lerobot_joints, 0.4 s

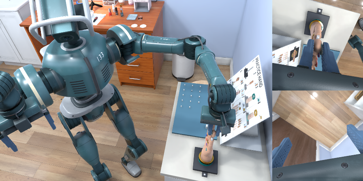R joints -6 125 39 117 -45 98 -136, 306 -282 490, 0 0 -100, 0 100 0, 110. L joints 93 38 -88 72 -89 95 -17, 564 255 292, 0 0 -100, -78 -63 0, 17. Torso joints 404. Base. Camera 837 -217 1036, -61 36 -70, 59 80 -10
{"right_j1.pos": -5.7, "right_j2.pos": 124.5, "right_j3.pos": 39.0, "right_j4.pos": 116.7, "right_j5.pos": -45.0, "right_j6.pos": 97.9, "right_j7.pos": -135.9, "right_grip.pos": 100, "left_j1.pos": 93.3, "left_j2.pos": 38.3, "left_j3.pos": -88.0, "left_j4.pos": 72.2, "left_j5.pos": -88.9, "left_j6.pos": 94.7, "left_j7.pos": -17.0, "left_grip.pos": 15, "t1.pos": 404.1, "forward.pos": 0.0, "left.pos": 0.0, "turn_left.pos": 0.0}

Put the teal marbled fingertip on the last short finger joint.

{"right_j1.pos": -5.8, "right_j2.pos": 124.6, "right_j3.pos": 39.0, "right_j4.pos": 116.7, "right_j5.pos": -45.0, "right_j6.pos": 97.8, "right_j7.pos": -135.9, "right_grip.pos": 100, "left_j1.pos": 92.2, "left_j2.pos": 38.6, "left_j3.pos": -88.4, "left_j4.pos": 73.1, "left_j5.pos": -89.7, "left_j6.pos": 93.4, "left_j7.pos": -16.2, "left_grip.pos": 10, "t1.pos": 404.0, "forward.pos": 0.0, "left.pos": 0.0, "turn_left.pos": 0.0}
